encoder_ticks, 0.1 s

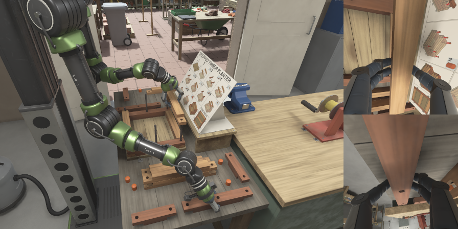R joints 34 5 75 -24 -39 -100, 527 -494 847, 50 8 -86, -3 100 8, 36, tips 0 -27 146, 12 26 147, -12 26 147. L joints -38 -2 112 -31 -68 -142, 483 -1 1018, 21 0 -98, 98 0 21, 33, tips 0 25 144, 12 -26 146, -12 -26 146. Torso joints 775. Base. Camera 230 -921 1626, 21 78 -59, 97 -25 1
2432,2100,2898,1775,1607,908,36,0,-27,146,12,26,147,-12,26,147,1620,2027,3320,1693,1279,438,33,0,25,144,12,-26,146,-12,-26,146,775,0,0,2048

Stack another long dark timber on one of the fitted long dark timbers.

2431,2099,2899,1774,1606,910,19,0,-13,141,12,16,144,-12,16,144,1620,2027,3321,1693,1278,437,19,0,-4,132,12,2,134,-12,2,135,775,0,0,2048
